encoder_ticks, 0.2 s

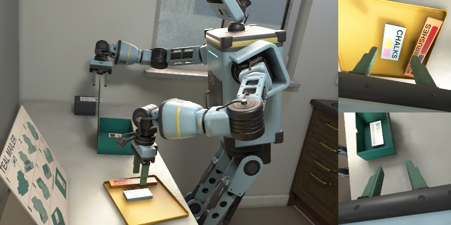R joints 81 32 -49 46 101 -94 -87, 597 -264 209, -7 69 -72, 99 10 1, 45. L joints 68 70 -73 107 74 -77 53, 399 399 82, 0 0 -100, 28 -96 0, 66. Torso joints 496. Base. Camera 479 1392 636, -14 -94 -31, -99 10 13
2964,2413,1489,2567,3197,974,1060,45,2818,2846,1212,3264,2890,1169,2655,66,496,0,0,2048

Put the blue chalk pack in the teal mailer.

2965,2413,1489,2565,3197,974,1059,45,2813,2855,1214,3262,2891,1177,2664,66,496,0,0,2048
